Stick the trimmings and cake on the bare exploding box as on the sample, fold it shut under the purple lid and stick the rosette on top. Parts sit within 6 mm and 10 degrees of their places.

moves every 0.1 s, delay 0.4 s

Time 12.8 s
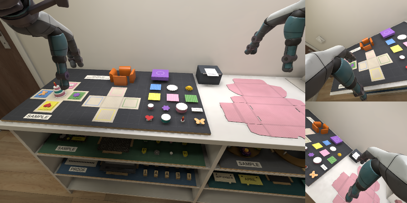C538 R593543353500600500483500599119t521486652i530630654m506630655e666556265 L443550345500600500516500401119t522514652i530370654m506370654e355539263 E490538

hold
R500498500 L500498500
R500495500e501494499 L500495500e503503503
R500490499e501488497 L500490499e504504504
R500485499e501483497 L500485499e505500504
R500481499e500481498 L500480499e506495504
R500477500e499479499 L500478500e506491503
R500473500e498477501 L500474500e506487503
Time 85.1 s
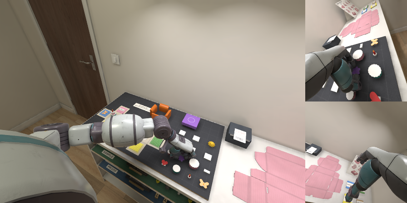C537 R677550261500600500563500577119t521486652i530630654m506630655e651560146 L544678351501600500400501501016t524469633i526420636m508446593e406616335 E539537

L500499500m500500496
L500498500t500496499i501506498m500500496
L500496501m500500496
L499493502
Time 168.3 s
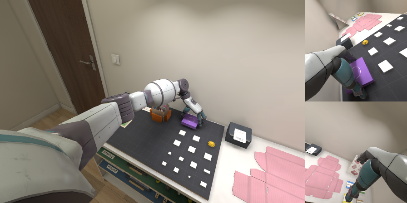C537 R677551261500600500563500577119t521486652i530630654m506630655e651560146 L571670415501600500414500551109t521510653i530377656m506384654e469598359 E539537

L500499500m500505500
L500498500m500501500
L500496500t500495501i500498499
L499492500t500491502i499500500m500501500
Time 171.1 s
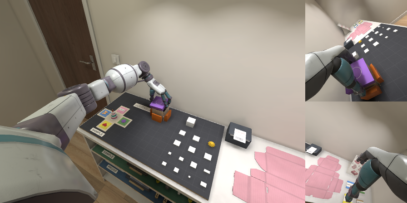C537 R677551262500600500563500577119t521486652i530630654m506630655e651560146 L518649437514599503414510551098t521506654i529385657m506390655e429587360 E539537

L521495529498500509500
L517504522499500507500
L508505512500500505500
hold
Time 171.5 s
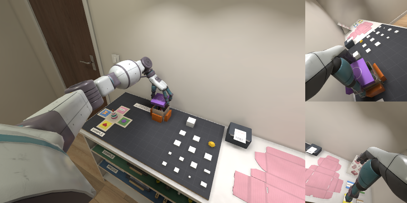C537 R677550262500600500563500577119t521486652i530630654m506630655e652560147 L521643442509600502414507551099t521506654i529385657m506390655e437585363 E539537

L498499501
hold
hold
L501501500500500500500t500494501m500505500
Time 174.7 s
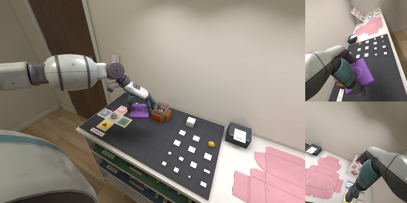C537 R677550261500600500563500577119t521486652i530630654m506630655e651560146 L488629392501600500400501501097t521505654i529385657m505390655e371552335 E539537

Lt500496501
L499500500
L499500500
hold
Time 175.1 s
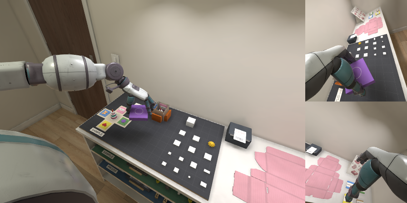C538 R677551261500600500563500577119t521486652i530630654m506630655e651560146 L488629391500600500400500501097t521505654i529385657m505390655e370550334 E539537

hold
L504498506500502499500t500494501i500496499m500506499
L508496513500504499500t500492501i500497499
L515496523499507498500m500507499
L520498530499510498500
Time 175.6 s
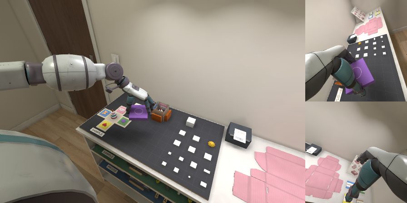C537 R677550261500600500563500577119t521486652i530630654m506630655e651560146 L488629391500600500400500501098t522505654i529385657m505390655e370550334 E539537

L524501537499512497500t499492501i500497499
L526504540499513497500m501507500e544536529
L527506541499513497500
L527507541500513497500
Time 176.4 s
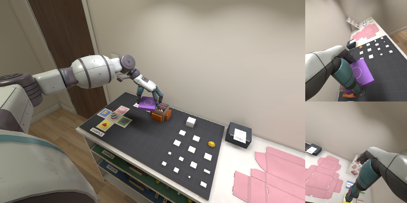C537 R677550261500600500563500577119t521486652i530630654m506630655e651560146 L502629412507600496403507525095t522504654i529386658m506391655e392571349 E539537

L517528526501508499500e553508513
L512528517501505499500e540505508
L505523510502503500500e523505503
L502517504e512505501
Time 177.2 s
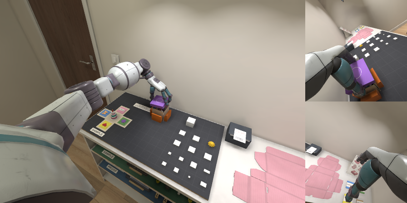C537 R677551262500600500563500577119t521486652i530630654m506630655e651560146 L519646436513599493415515551095t522504654i529386658m506391655e436586362 E539537

hold
L501502500
L501505500499500500500
L501506500
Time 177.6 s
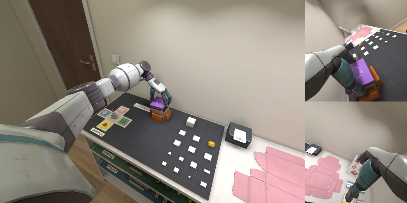C537 R677551262500600500563500577119t521486652i530630654m506630655e651560146 L519648436513599493415514551095t522504654i529386658m506391655e437586362 E539537

L501506500499500500500
L501505499
L501505499
L501503500
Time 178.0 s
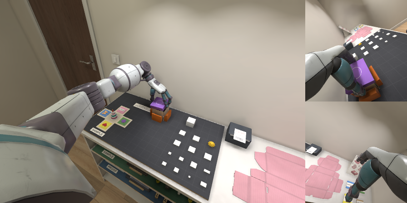C537 R677551262500600500563500577119t521486652i530630654m506630655e651560146 L519650436513599493415515551095t522504654i529386658m506391655e438587362 E539537

L503502501
L505500502
L506500502
L506501502
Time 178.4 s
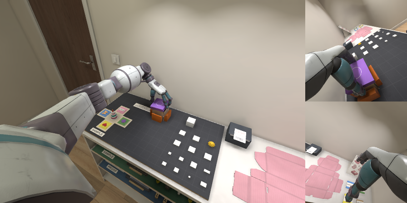C537 R677551262500600500563500577119t521486652i530630654m506630655e651560146 L519652436513599492415515551095t522504654i529386658m506391655e439588362 E539537

L504503501499500503500
L504504501498500506500
L503505501498500507500t498492501i501497499m500507499
L503505500498500507500
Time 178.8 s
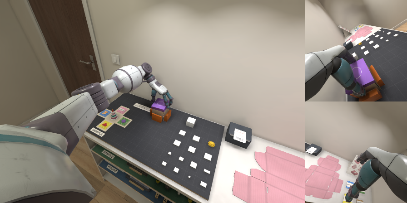C537 R677551262500600500563500577119t521486652i530630654m506630655e651560146 L521652437513599492415515551095t522504654i529386658m506391655e442588362 E539537

L501506500499500506500
L500506500499500505500
L498505500
L498505499
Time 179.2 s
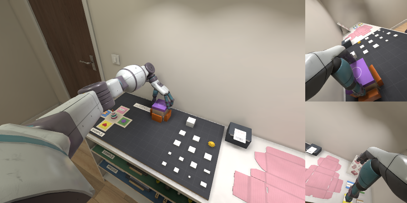C537 R677551262500600500563500577119t521486652i530630654m506630655e651560146 L522654437505599489414510550095t522504654i530387658m506391655e448587363 E539537

L498506500
L500505500
L500503500
L500503500
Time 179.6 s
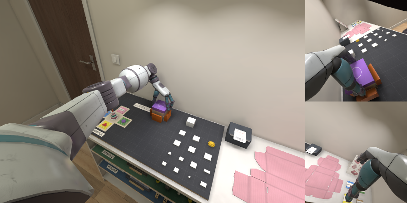C537 R677551262500600500563500577119t521486652i530630654m506630655e651560146 L522656437499599488414505550095t521505654i530387658m506391655e452586364 E539537

L500504500
L500504500
Lt500491502i500496499
hold
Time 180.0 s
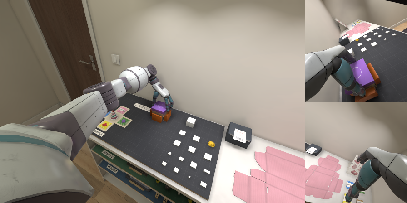C537 R677551262500600500563500577119t521486652i530630654m506630655e651560146 L522658437499599488414505550095t521505654i530387658m506391655e452587364 E539537

hold
hold
Lt500495501i500498500m500504500
L500501500t500499500i500499500m500501500
Lt500501500m500499500
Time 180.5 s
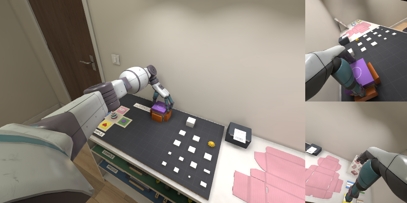C537 R677551262500600500563500577119t521486652i530630654m506630655e651560146 L522658437499599489414505550097t521505654i530386658m506391655e453587364 E539537

L499501500
Lt500501500i500499500m500499500
L498500501m500499500
Lt500504499m500496500
L499499501t500505499i500493499m500489500
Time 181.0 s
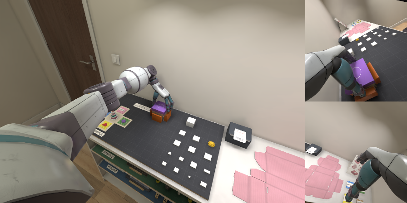C537 R677551262500600500563500577119t521486652i530630654m506630655e651560146 L522658437499599488414505550099t521507653i530385658m505390655e453587364 E539537

L499498501i500489497m500488500
L499496501t501502499i500489497m500488500
L499493500i500492498m500492500
L500490500
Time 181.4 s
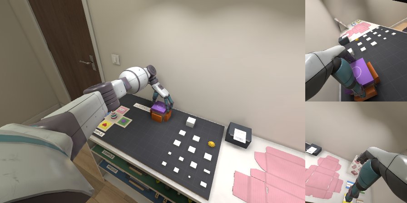C537 R677551261500600500563500577119t521486652i530630654m506630655e651560146 L521659437499599488414505550102t521509653i530385658m505387655e453587364 E539537

L500488500
L500488500
L500484500i500498499
L500481500e492491503
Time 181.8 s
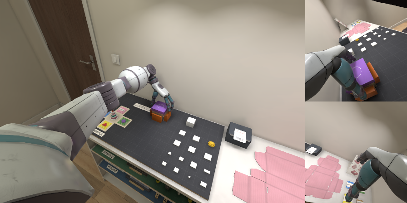C537 R677551261500600500563500577119t521486652i530630654m506630655e651560146 L521657437499599488414505550119t522513652i530372654m505372655e452587364 E539537

L500486500
Li500497499
hold
L500500500
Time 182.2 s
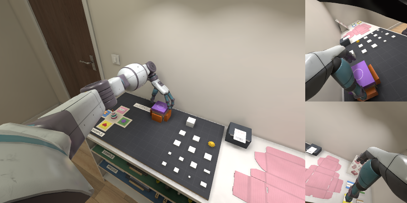C537 R677551262500600500563500577119t521486652i530630654m506630655e651560146 L521651437499599488414505550119t522513652i530372654m505371655e450585364 E539537

hold
hold
hold
hold
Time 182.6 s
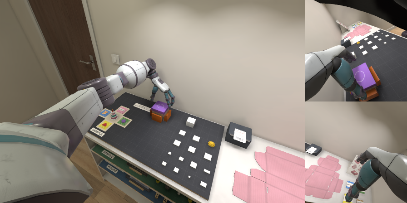C537 R677550261500600500563500577119t521486652i530630654m506630655e651560146 L521648437499599488414505550119t522513652i530374655m505371655e448583365 E539537

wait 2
Li499498499m500510500
Li496498499m501542490
Lt500501500i494497498m502567463
Li494496498m503557444
Lm502528453
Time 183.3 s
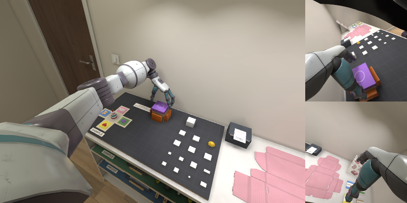C537 R677550261500600500563500577119t521486652i530630654m506630655e651560146 L521648437499599488414505550119t522513652i530373655m505371655e448583365 E539537

Lm501507476
Li499497499m500502492
Lm500501497
hold
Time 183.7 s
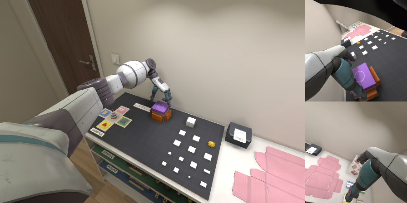C537 R677550261500600500563500577119t521486652i530630654m506630655e651560146 L521648437499599488414505550087t522514652i524374654m507439618e448583365 E539537

hold
hold
L508498493t500493502i500502501
L517496485501500500500t500489502i500505502
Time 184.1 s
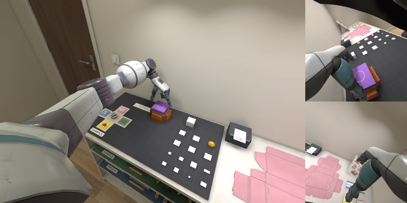C537 R677550261500600500563500577119t521486652i530630654m506630655e651560146 L521648437499599488414505550085t522514652i522370653m508446593e448583365 E539537

L527496477t500487501i500508501
L532498471501500500500t500488500i500510501
L537500466502500499500t499490500i499509500e490507496
L539501464502500499500t499490500i499507499e492506497
L540501464t500491499i500507499e498506498
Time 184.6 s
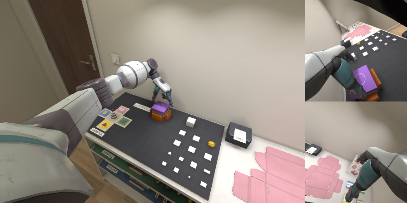C537 R677550261500600500563500577119t521486652i530630654m506630655e651560146 L524647434499599489414505550078t522508653i522373654m508446593e446584364 E539537

L540504464501500499500t501491493i500509499
L541504465502500499500t502489485i500510495
L540506465t502491484i501510490
L540508464501500499500i502509486e511508498
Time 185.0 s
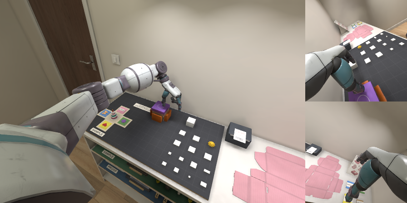C537 R677551262500600500563500577119t521486652i530630654m506630655e651560146 L539647421499600492414503551057t521493654i521386655m508446593e442587363 E539537

L539508465502500499500t501496494i503508486
L540509465i501503492
L539512465501500499500t500499499i500499500
L538515465502500499500t500497498i500502502m500500499
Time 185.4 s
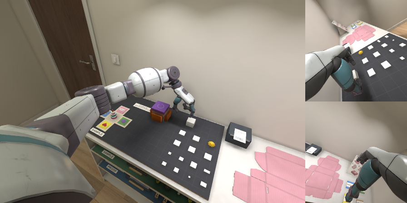C537 R677550261500600500563500577119t521486652i530630654m506630655e651560146 L557649404499600494414502551034t524478638i522402647m508446593e446591362 E539537

L537517466t500501500i501501498m501500500e520510496
L536521467501500500500t500501501i500501499e522510495
L534525471502500499500t500495499i501506496m500500498e523513494
L527531475t500500499i500500499m499500500e519516492
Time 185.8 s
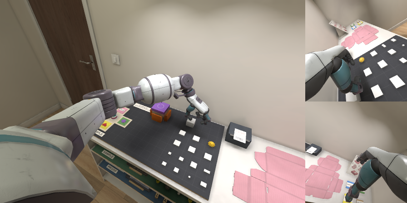C537 R677550261500600500563500577119t521486652i530630654m506630655e651560146 L572652391500600496414502551029t524475634i524406637m508446593e451594361 E539537

L520531482t500499500i500501500
L511525491t500502500i500498500
L504521496
L501512499
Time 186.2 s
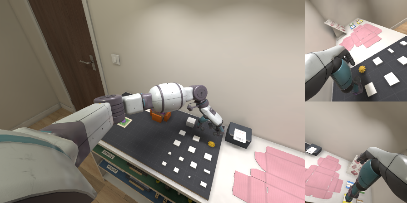C537 R677551261500600500563500577119t521486652i530630654m506630655e651560146 L587661378500600499414501551027t524474634i524409636m509446592e461599359 E539537

L501503499501500500500
hold
hold
L499504501
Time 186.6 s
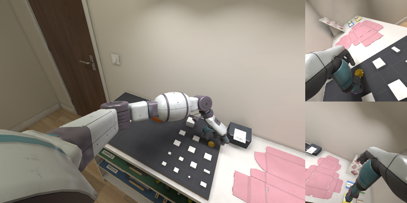C537 R677551261500600500563500577119t521486652i530630654m506630655e651560146 L593673372500600499414501551026t524474633i525409635m508446593e466605355 E539537

L499508501
L500510500
L500509500
L500507500
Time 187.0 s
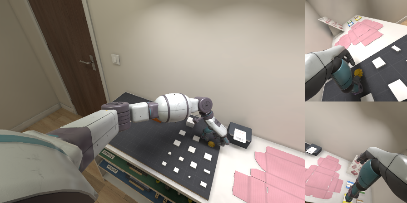C537 R677551261500600500563500577119t521486652i530630654m506630655e651560146 L593673372500600500414500551027t524474633i525409635m508446593e466605355 E539537

L500505500
hold
hold
L500500500
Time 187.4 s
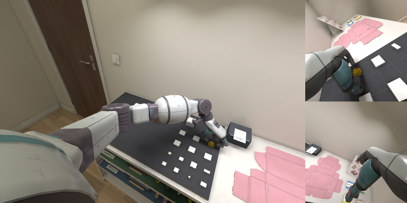C537 R677551261500600500563500577119t521486652i530630654m506630655e651560146 L593677372500600500414500551027t524474633i525409635m508446593e467607354 E539537

hold
Lt500498500i500501500
Lt500495500i500505500
hold
Lt500496500i501505500
Li501505500
Lt500503500
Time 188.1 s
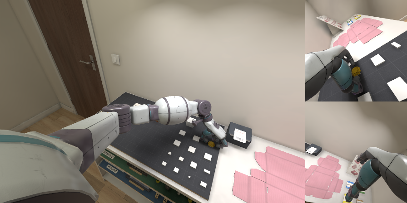C537 R677551261500600500563500577119t521486652i530630654m506630655e651560146 L593678372500600500414500551026t524474633i525409635m508446593e467607354 E539537

Lt500502500i499500500
Lt500499499i500502499m501500499
Lt501495498i501504498m501500496
Lt500493498i501507498
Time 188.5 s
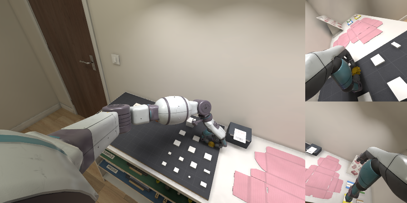C537 R677551261500600500563500577119t521486652i530630654m506630655e651560146 L593678373500600500414500551018t524470634i526416635m508446593e467607354 E539537

Lm500500496
Lt500494498m500500496
Li501508497m500500496
L500500500m500500496
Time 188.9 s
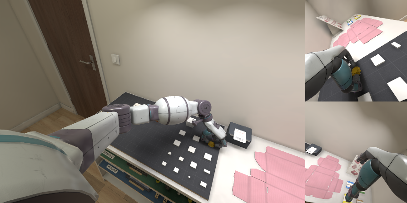C537 R677551261500600500563500577119t521486652i530630654m506630655e651560146 L593678372500600500414500551018t524470633i526416635m509446590e467607354 E539537

hold
L500498500m500500496
L500496500
L499492501
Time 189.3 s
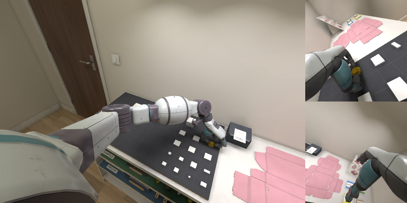C537 R677551261500600500563500577119t521486652i530630654m506630655e651560146 L593678373500600500414500551018t524469633i525416635m509446585e467607354 E539537

L497487502m500499498
L492480507
L486474513
L476472522e480483509
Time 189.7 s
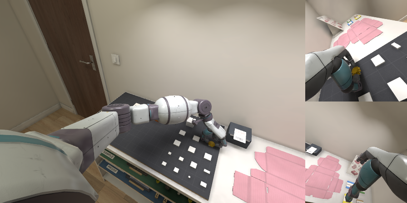C537 R677551261500600500563500577119t521486652i530630654m506630655e651560146 L593677372500600500414500551018t524469634i525416635m509446581e467607354 E539537

L467473529e475482510
L462477534e473484508
L460484535e475488505
L460486537e477488504
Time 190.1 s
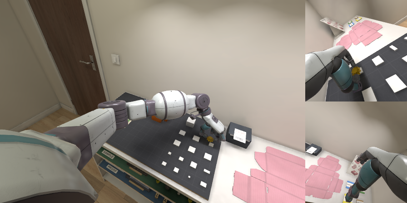C537 R677551261500600500563500577119t521486652i530630654m506630655e651560146 L589668376501600500414500551019t524469634i525416635m509445579e463604356 E539537

L460487537e478489503
L459491537e480490503
L459492537e483490502
L458493538e485490501
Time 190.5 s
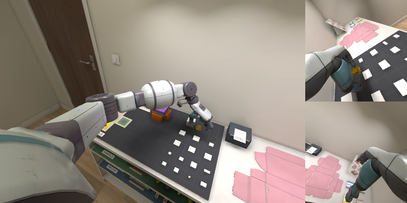C537 R677550261500600500563500577119t521486652i530630654m506630655e651560146 L573659391501600500414501551019t524469634i525416635m509445579e452597360 E539537

L458495537e487491501
L458498537e490492502
L459498537e493492502
L459498539e496492502
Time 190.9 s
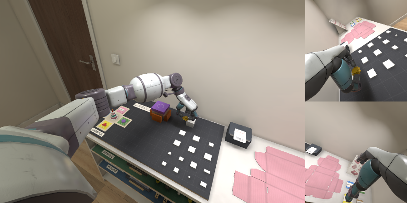C537 R677550262500600500563500577119t521486652i530630654m506630655e651560146 L553655408501600500414501551019t524469634i525416635m509445579e442592361 E539537

L459500537e500493503
L463501532e502494503
L470500528e505494502
L479503520e506496502
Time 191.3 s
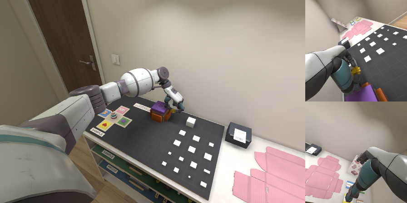C537 R677551261500600500563500577119t521486652i530630654m506630655e651560146 L538654422501600500414501551019t524469634i525416635m509445579e439589361 E539537

L486505513e505498501
hold
hold
L500500500
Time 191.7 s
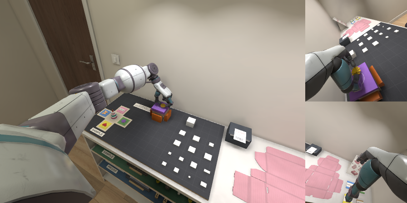C537 R677550261500600500563500577119t521486652i530630654m506630655e652560146 L524654436501600500414501551019t524469634i525416635m509445579e440587362 E539537

L499500500
L500500501
L500503501
L499506501
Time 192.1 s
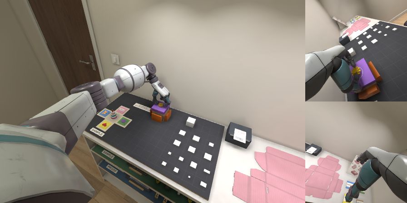C537 R677550261500600500563500577119t521486652i530630654m506630655e651560146 L521655438501600500414501551019t524469634i525416635m509445579e441586363 E539537

L499506501
L500504501
L500504500
L500504499
hold
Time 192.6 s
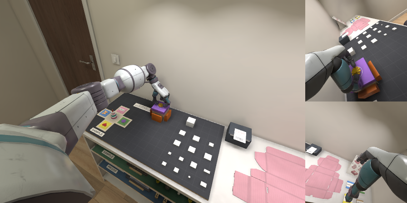C537 R677550261500600500563500577119t521486652i530630654m506630655e651560146 L521656438500600500414500551019t524469634i525416635m509445579e441587363 E539537

hold
L500501500t500495498i501506498
L500500500t500498499i500502499
Lt500501500i500499500
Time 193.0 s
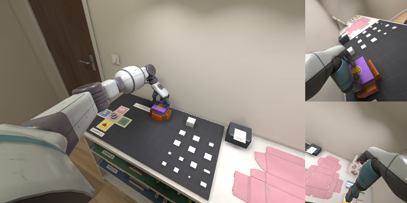C537 R677550261500600500563500577119t521486652i530630654m506630655e651560146 L521657438500600500414500551019t524469633i525416635m509445579e442587363 E539537

hold
L500499500t500502500i500499500
L501498500i500498500m500501505
L502493499m500501508
L503489498t500499500m500501509
L508490495t500499500m500500508
L512497493
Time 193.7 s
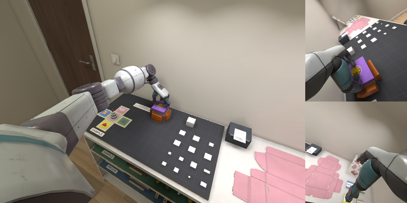C537 R677550261500600500563500577119t521486652i530630654m506630655e651560146 L521657438500600500414500551020t524471633i525415635m509445579e442587363 E539537

L511505494m500499503
L505508497
L501506499
L500503500m500500501
